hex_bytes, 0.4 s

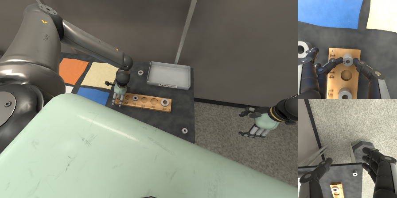R 473 542 129, -1 100 -1, -16 -1 -99, 77, tips 0 -48 145, 23 46 147, 0 47 147, -23 46 147. L -206 683 372, -31 95 3, 16 2 99, 22, tips 0 22 145, 23 -78 145, 0 -18 146, -23 -78 145. Base. Camera 735, 0 90 44, 100 0 0

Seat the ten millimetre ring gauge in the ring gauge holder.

7F48027FA8008008006448008008008008008008008008008008008008267F47FE7D55B97FAF03800800800800800800800800800800800800800800800
